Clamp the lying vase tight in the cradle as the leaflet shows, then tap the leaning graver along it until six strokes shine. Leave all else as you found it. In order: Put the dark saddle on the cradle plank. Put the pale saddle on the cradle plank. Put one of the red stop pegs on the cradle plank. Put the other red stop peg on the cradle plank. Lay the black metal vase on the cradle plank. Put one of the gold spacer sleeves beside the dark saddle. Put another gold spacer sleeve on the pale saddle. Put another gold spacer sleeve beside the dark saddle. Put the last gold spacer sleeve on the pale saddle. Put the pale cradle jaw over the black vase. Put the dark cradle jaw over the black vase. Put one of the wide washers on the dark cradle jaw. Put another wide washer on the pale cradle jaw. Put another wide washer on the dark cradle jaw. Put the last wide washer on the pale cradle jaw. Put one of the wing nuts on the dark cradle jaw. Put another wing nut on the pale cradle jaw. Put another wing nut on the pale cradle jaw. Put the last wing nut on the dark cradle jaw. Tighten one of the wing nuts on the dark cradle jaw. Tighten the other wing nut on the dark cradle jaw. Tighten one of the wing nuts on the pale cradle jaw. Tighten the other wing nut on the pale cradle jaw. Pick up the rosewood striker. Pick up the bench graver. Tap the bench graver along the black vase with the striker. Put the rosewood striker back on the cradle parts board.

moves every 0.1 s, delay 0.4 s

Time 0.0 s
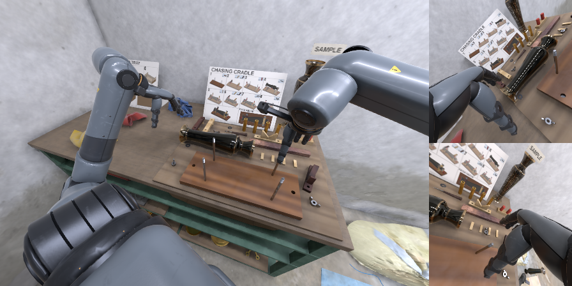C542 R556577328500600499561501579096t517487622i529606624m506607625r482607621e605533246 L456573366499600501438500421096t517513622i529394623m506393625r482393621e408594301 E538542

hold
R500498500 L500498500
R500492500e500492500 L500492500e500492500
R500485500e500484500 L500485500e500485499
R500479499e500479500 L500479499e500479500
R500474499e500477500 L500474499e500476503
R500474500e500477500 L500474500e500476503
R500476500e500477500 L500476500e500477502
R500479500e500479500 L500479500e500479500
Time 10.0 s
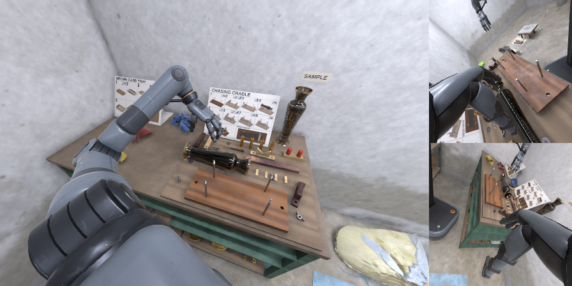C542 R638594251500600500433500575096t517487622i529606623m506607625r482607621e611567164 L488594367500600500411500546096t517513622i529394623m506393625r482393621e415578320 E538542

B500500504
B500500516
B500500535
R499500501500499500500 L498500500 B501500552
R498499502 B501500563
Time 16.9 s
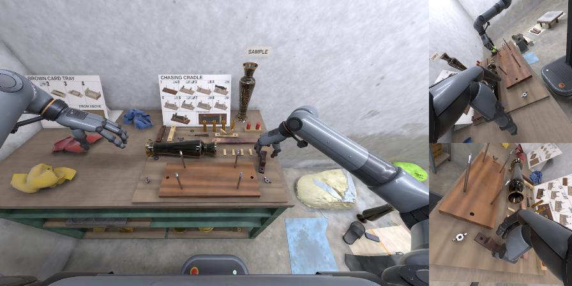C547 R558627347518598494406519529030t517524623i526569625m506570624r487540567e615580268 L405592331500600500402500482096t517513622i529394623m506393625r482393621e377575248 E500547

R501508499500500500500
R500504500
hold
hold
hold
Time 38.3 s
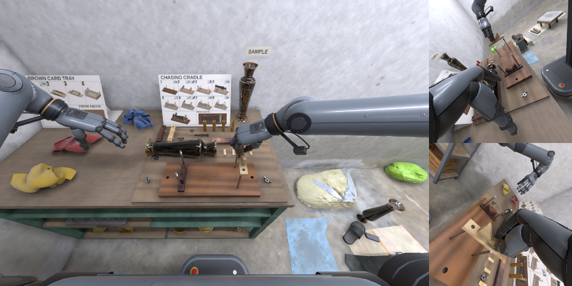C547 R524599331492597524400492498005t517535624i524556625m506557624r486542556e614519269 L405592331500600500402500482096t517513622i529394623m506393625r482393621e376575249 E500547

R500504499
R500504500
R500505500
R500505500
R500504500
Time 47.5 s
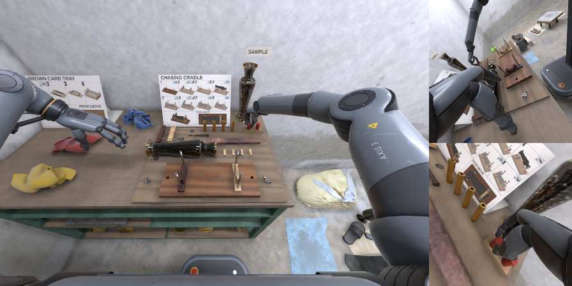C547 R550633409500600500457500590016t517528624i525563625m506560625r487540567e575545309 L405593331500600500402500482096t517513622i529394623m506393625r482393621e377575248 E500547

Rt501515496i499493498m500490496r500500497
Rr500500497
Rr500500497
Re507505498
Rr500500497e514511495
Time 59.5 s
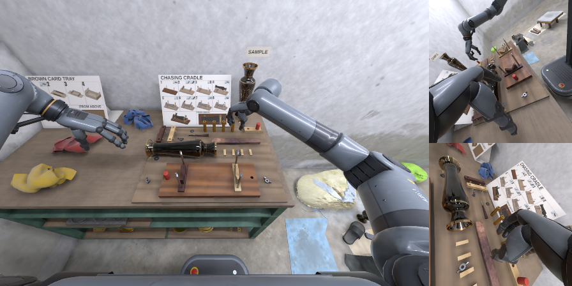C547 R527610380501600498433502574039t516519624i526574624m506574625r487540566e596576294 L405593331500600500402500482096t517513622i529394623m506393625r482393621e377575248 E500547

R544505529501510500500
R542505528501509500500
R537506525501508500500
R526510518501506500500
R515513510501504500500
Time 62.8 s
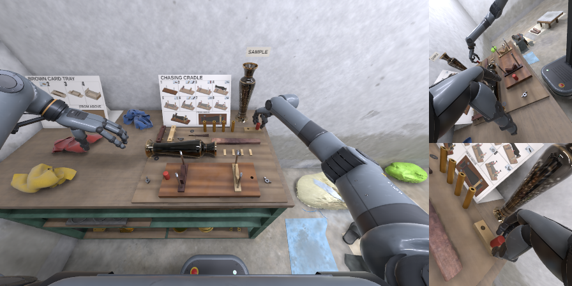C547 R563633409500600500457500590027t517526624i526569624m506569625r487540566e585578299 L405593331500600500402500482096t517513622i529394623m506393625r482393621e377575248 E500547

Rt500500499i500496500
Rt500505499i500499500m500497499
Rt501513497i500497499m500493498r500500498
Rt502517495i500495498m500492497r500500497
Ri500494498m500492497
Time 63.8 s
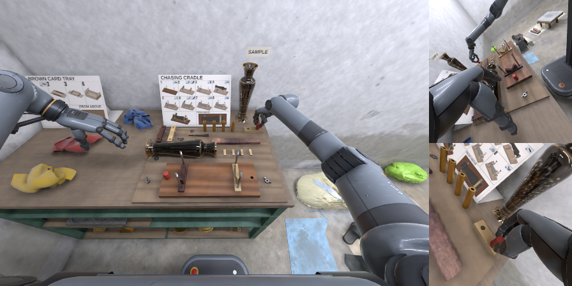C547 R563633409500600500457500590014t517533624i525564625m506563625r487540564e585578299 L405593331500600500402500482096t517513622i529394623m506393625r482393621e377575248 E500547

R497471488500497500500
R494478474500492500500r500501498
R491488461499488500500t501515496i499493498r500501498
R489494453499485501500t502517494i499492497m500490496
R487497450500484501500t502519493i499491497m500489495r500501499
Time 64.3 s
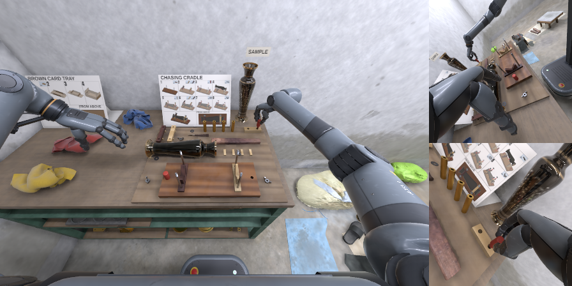C547 R563625408500600500457500590014t517533624i525563625m506563625r487540560e589575299 L405593331500600500402500482096t517513622i529394623m506393625r482393621e377575248 E500547

R487498450500485500500t502520493i499490497r500501499
R487498450499485500500r500501499e525497472
R487498450499484501500r500501499e522494474
R487498450499484501500
R487498450499484501500
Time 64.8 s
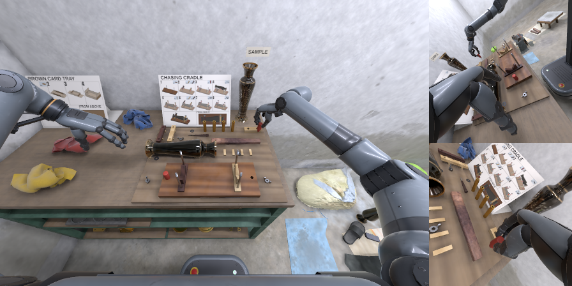C547 R558618388500600501439499579013t517533624i525563624m506563625r487541557e604576286 L405593331500600500402500482096t517513622i529394623m506393625r482393621e376575248 E500547

R487498450499485500500
R487498450499485500500
R487499449499484501500
R487499450499484501500
R488501453499485500500
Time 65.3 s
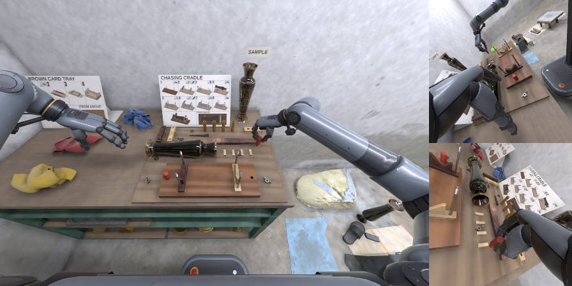C547 R551617361499600501419499559013t517533624i525563624m506563625r486543556e616574271 L405593331500600500402500482096t517513622i529394623m506393625r482393621e376575248 E500547

R489507459499486500500
R492513469499490501500
R496516483499495501500t502517495i499492497m500490496
R499515494t502515496i499493498m500491497
R500512499t502514496
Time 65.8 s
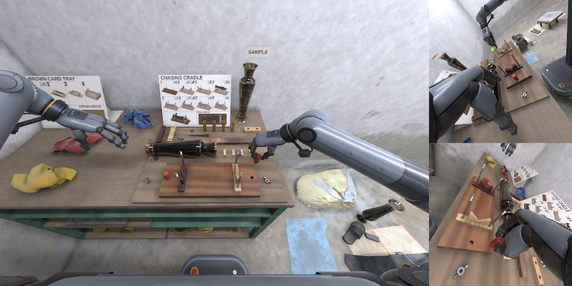C547 R544616335499600501406499534013t517533624i525563624m506563625r486543556e623569259 L405593331500600500402500482096t517513622i529394623m506393625r482393621e376575248 E500547

R500506500
hold
hold
R500500500
hold
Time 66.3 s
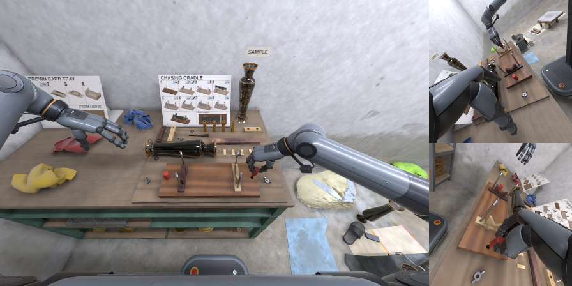C547 R542623326498600500403498525013t517533624i525563624m506563625r486543556e624570254 L405593331500600500402500482096t517513622i529394623m506393625r482393621e376575248 E500547

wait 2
R499501500499500499500
R498502501499500498500
R498503502498500498500
R498504502498500498500
R498504501498500498500
R499504500
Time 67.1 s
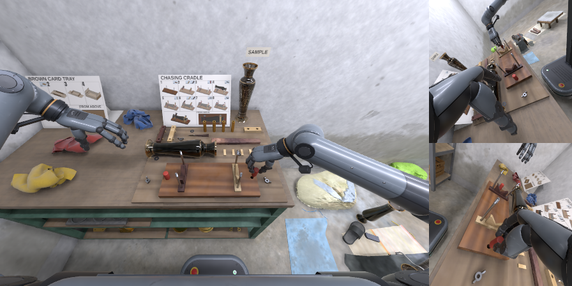C547 R542624326499600499403499525013t517533624i525563624m506562625r486543556e624571255 L405593331500600500402500482096t517513622i529394623m506393625r482393621e377575248 E500547

R500503501
R500504500
R500505500
R500506500
R500506500
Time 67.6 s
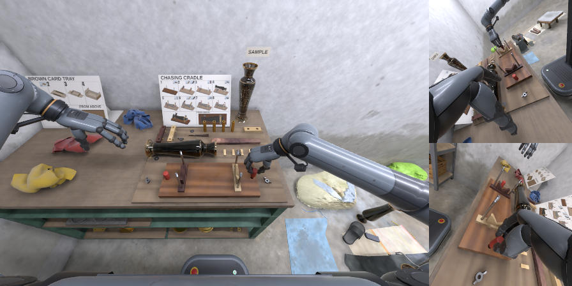C547 R541626327502600496403503525013t517533624i525563624m506562625r486543556e622573258 L405593331500600500402500482096t517513622i529394623m506393625r482393621e377575248 E500547

R500505500
R500505500
R500505499t500514496
R500505499
R500505500
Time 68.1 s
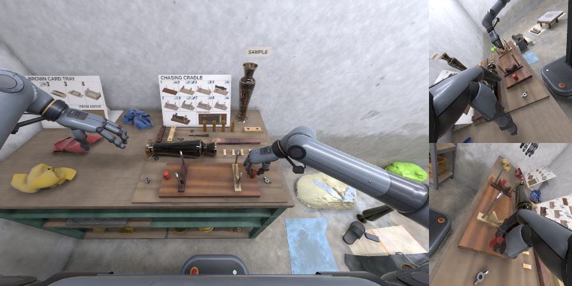C547 R541629327502600497403503525013t517533624i525563624m506562625r486543556e622574258 L405593331500600500402500482096t517513622i529394623m506393625r482393621e377575248 E500547

R501505500
hold
Rt502515495m500491496
R500500500t502517494i499492497m500490495
hold
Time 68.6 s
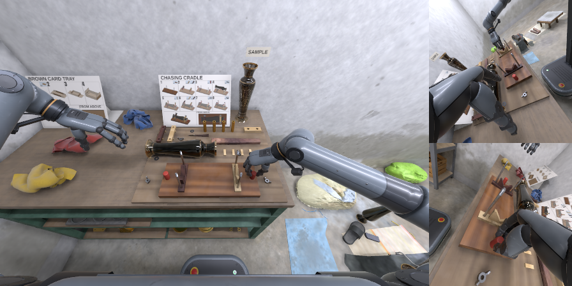C547 R541631327502600497403503525013t516533624i525563624m506562625r486543556e622575258 L405593331500600500402500482096t517513622i529394623m506393625r482393621e377575248 E500547

Rm500490496
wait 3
Rt501509498i500496499m500495498 L500499500
R501499500t500499500i500499500m500499500
Ri500501500m500501500 L500499500
R500498500t500499500i500502500m500502500 L500498500
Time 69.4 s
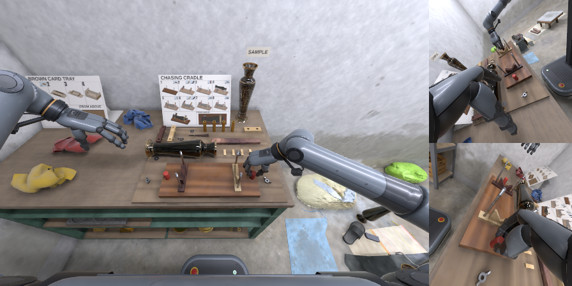C547 R541631327502600497403503525013t516533624i525563624m506562625r486543556e622575258 L405593331500600500402500482096t517513622i529394623m506393625r482393621e377575248 E500547

Rt500499500i500503500m500502500
R500497500t500498500i500503500m500503500 L500498500
R500492500t500490499i501509500m500508499r500499504 L502493501
R501483500t501489499i501510500m500509499r500497506 L504488502500499500500
R505471500t501491500i501507501r500498507 L511491507500492500500
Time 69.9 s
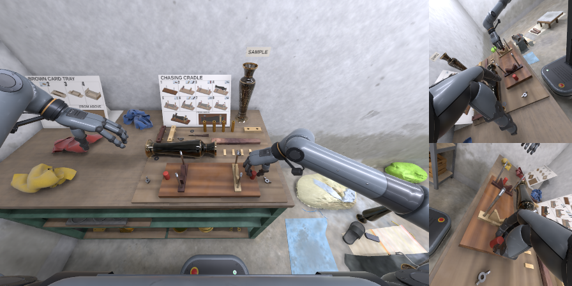C547 R541631327502600497403503525018t516531624i525565624m506564625r486543556e622575258 L405592331500600500402500482096t517513622i529394623m506393625r482393621e377575248 E500547

R512464501501500501500i500502500r500499506 L519500513500484500500
R527465502501499504500r500500504 L526510517500479500500
R541471503501497507500r500500503 L530518520500477500500
R548474505502497508500 L533521521500476500500
R550476506503497508500 L533522522500475500500
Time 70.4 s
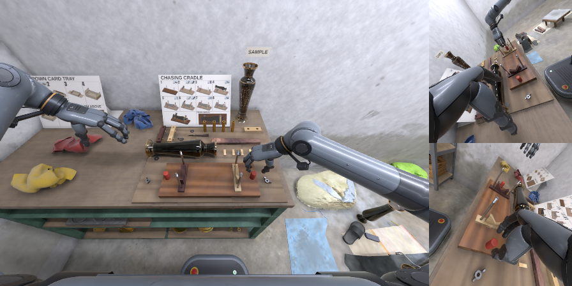C547 R542623327502600497403503525037t517520623i526575625m506573624r487540562e623572257 L407589333500600500403500478096t517513622i529394623m506393625r482393621e376573250 E500547

R551477505502497508500 L532522522501475500500
R550478505502497508500 L531522521501476500500
R546480505502498507500 L531521521501476500500
R541483504501498506500 L532522522501475499500
R531487503501498505500 L532522523501475499500e517521521
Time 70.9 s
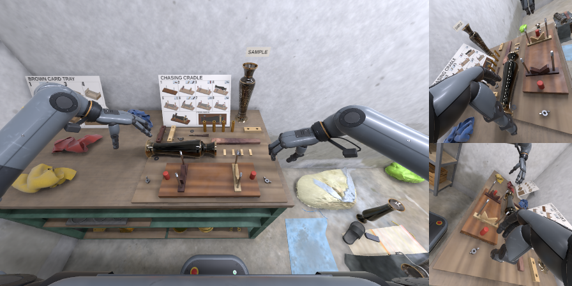C547 R565606330489599502403489521039t517519624i526574624m506574624r487540566e627560247 L424599345499600498423499436096t517513622i529394623m506393625r482393621e377576251 E500547

R520492502500499503500 L532522522501476500500e521524524
R512496501 L531522522501476500500e525524526
R508497501500500501500 L530521521501476500500
L526517517501480500500
L522515514501484500500
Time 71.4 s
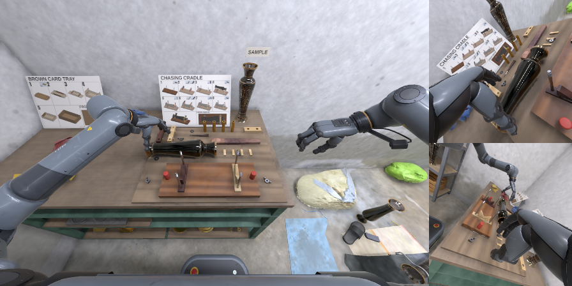C547 R585597332477597505404477517039t517519624i526574624m506574624r487540566e628561242 L440610356500600499458499409096t517513622i529394623m506393625r482393621e383583260 E500547

R500500500 L516510510500489501500
L510507506500492501500
L506505504500495500500
L504503503501497500500
L502501501
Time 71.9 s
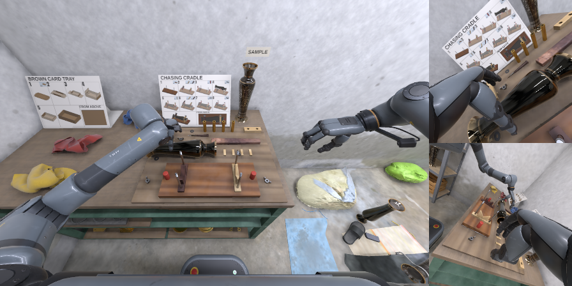C547 R588596332476597504404476517039t517519624i526574624m506574624r487540566e628561242 L454619366500600500493500400096t517513622i529394623m506393625r482393621e395593272 E500547

hold
hold
hold
hold
L500509500499500499500
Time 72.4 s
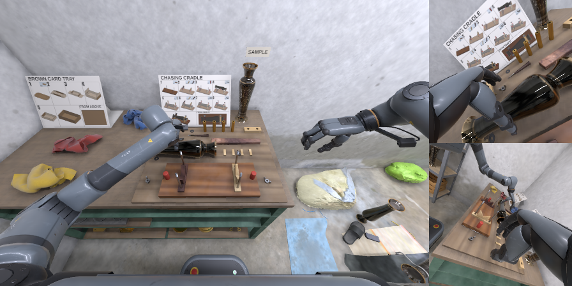C547 R588596332476597504404476517039t517519624i526574624m506574624r487540566e628561242 L457621367499600500500500400096t517513622i529394623m506393625r482393621e400595275 E500547

L499518501
L499526501500499500500
L500530501
L500528500
L500522500500500499500
L500514500
L500509500
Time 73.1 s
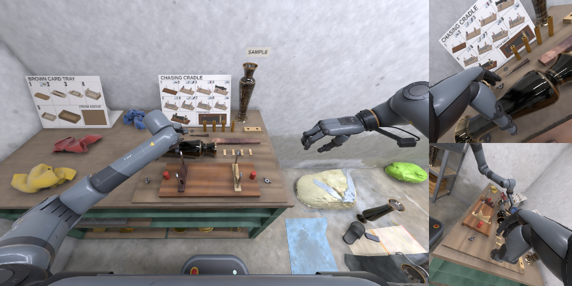C547 R588596332476597504404476517039t517519624i526574624m506574624r487540566e628561243 L457628368500600500500500400096t517513622i529394623m506393625r482393621e401597274 E500547

L500504500
L500501500
hold
hold
Lt500495501i499505501m500506500r501506500
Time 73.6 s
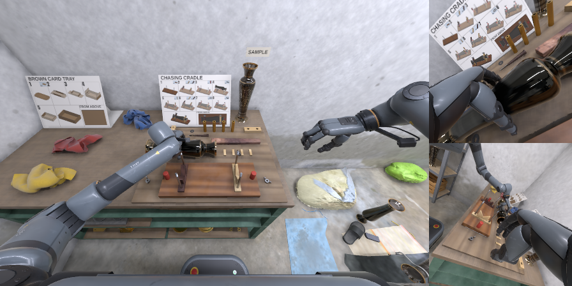C547 R588596332476597504404476517039t517519624i526574624m506574624r487540566e628561243 L457638368501600499500499400096t517513622i529394623m506393625r482393621e402600271 E500547

Lt500489502i499511501m500511500r501511500
Li499511501m500512500r501512500
Lt500488500i499512500m500512500r501512500
Lt500501500i499512500m500512500r501512500
Li499511500m500512500r501512500
Li499511500m500512500r501512500
Lt500499500i500502500m500504500r500505500
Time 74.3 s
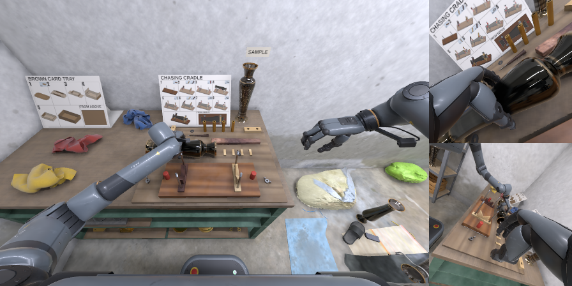C547 R588596332476597504404476517039t517519624i526574624m506574624r487540566e628561243 L457639368501600500500499400084t517504624i528404625m506403625r483403621e402600271 E500547

Lt500488501i500503500m500499500r500503500
Lt501475501i499509499m500501499
Lt501466499i499516498m500505499
R500500500 Li499518498
Lt502469497i498522496m500509498r500506499
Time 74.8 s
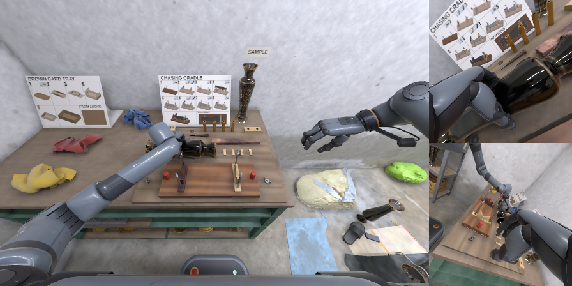C547 R588596332476597504404476517039t517519624i526574624m506574624r487540566e628561242 L457639368501600500500500400070t517505624i527418625m506420625r484420621e402600271 E500547

hold
hold
hold
hold
hold
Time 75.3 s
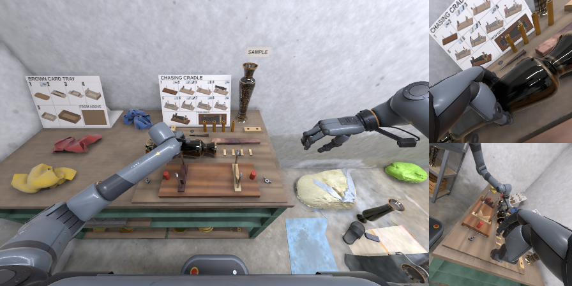C547 R588596332476597504404476517039t517519624i526574624m506574624r487540566e628561242 L457639368501600499501499400063t516497624i527418625m506419624r484420621e402600271 E500547

hold
L500498500
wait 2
L500489499
L500480499t504468498i498520497m500507499
L500470500
L500466499
L500464500
L500465502e497487512
L500467506
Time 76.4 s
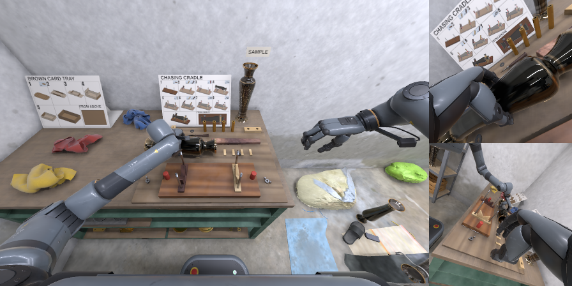C547 R588596332476597504404476517039t517519624i526574624m506574624r487540566e628561242 L457634367501600499501499400063t517498624i527418625m506419624r485421621e402599271 E500547

L501469510
L501471516501500500500
L500472522502500501500
L500478530503501501500
L501484537504500500500
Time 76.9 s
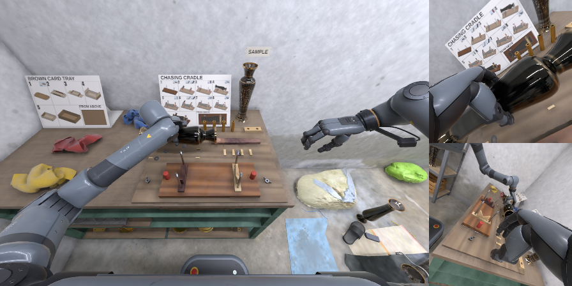C547 R588595332476597504404476517039t517519624i526574624m506574624r487540566e628561242 L457617369501600500501500400063t517498624i527418625m506420624r485422621e400594277 E500547

L501490542505500499500
L503493541506500500500t501468498
L510493530507500500500
L517490515508500500500
L519488490507499500500
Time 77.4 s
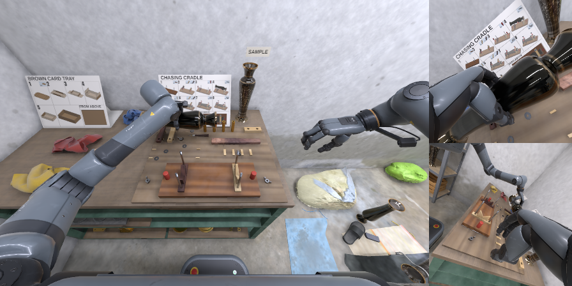C547 R588595332476597504404476517039t517519624i526574624m506574624r487540566e628561242 L457606385500600504501504400063t518498624i527418625m506420624r485422621e406588287 E500547

L519487470505499500500
L517488459503500500500e489509487
L517489458502500500500e489507487
L517490458502500501500
L517490458501500501500
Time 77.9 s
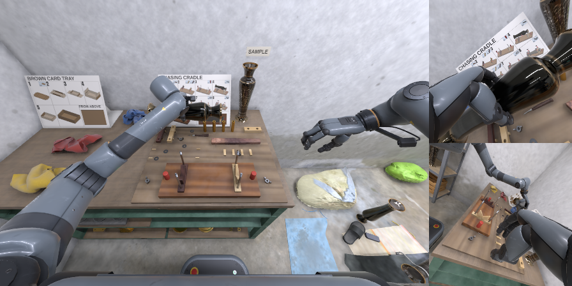C547 R588596332476597504404476517039t517519624i526574624m506574624r487540566e628561242 L464602393501599515501515401063t517498624i527418625m506419624r485421621e412586292 E500547

L517490457501500501500
L517490457501500500500
L517490457501500500500
L517490458501500500500
L517492458501500501500
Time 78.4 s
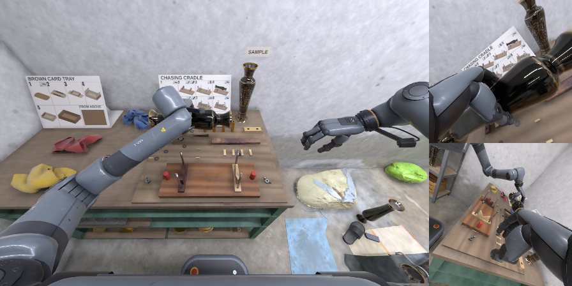C547 R588596332476597504404476517039t517519624i526574624m506574624r487540566e628561242 L473598372500598520501520402063t517498624i527418625m506420624r485421621e408591286 E500547

L517493458501500501500e504505500
L517498458501500500500e504506498
L517504460502500500500e505508497
L514511466
L510516474
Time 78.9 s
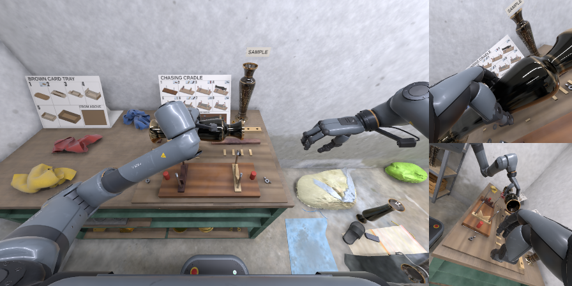C547 R588596332476597504404476517039t517519624i526574624m506574624r487540566e628561242 L482593350500597523501523403063t517498624i527418625m506420624r485421621e409596283 E500547

L507519482
L505522487500500500500
L504524491
L503524493
L501521496
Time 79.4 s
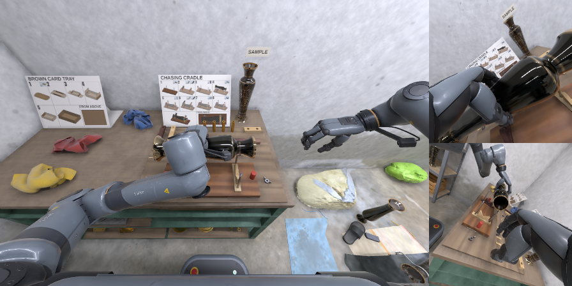C547 R588596332476597504404476517039t517519624i526574624m506574624r487540566e628561242 L490598333501597526501526403063t517498624i527418625m506420624r485421621e411600280 E500547

L500517498e495501493
L500512499e496500497
L500507499e498500498
hold
hold
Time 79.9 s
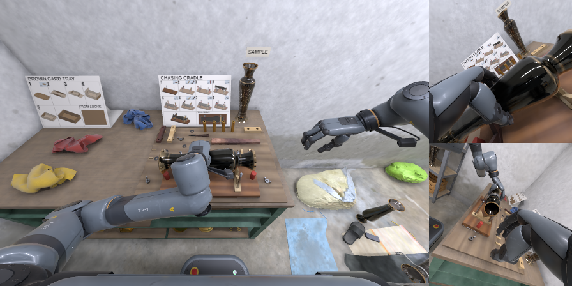C547 R588596332476597504404476517039t517519624i526574624m506574624r487540566e628561242 L491611329501596526501526404063t517498624i527418625m506420624r485421621e409603274 E500547

hold
Lt503469498
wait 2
L501504499500499502500
L502511499500499503500
L502515499
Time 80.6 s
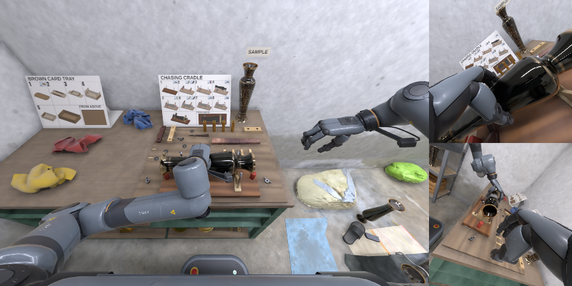C547 R588596332476597504404476517039t517519624i526574624m506574624r487540566e628561242 L491615329501597526501526403063t517498624i527418625m506420624r485421621e407603273 E500547

L502516499
L501515499
L500513499
L499509499
L499505499
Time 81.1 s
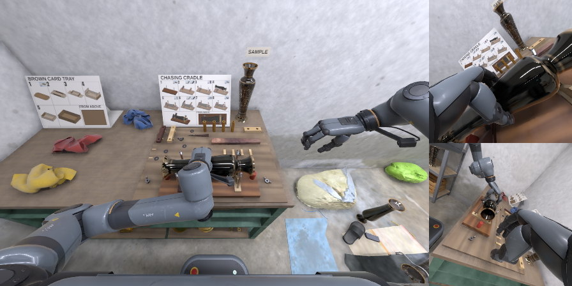C547 R588596332476597504404476517039t517519624i526574624m506574624r487540566e628561242 L492620329498596526501526403063t517498624i527418625m506420624r485422621e408604272 E500547

hold
hold
hold
L500499500
L500501500
